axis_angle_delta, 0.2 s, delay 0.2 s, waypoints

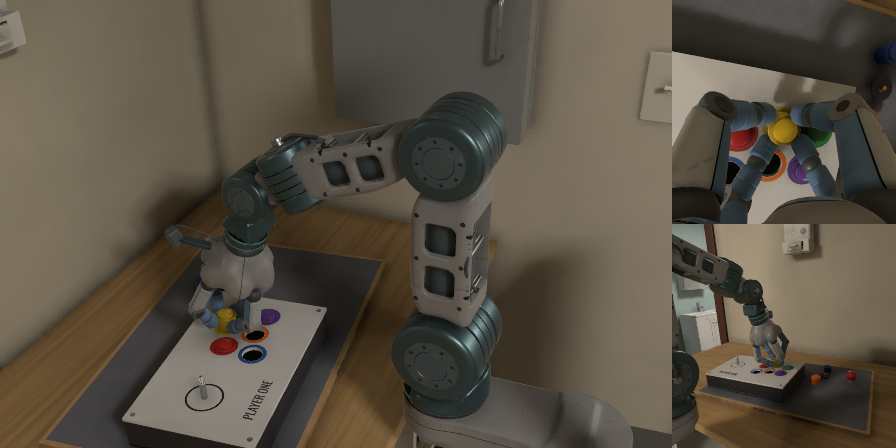R 579 -85 94, 34 -12 -93, -51 -86 -8, 29, tips 0 -23 156, 22 0 157, 0 24 157, -23 0 156. Base. Camera 77 755 821, 30 -80 -51, -94 -33 -4

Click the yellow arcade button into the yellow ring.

position: 0.0 0.0 -0.3; rotation: 0.19 -0.06 -0.98 0.3; gripper: 1.5; thumb: 0.0 0.4 -0.1; index: -0.4 0.0 -0.1; middle: 0.0 -0.8 -0.4; ring: 0.5 0.0 -0.2
base: 0.0 0.0 0.0
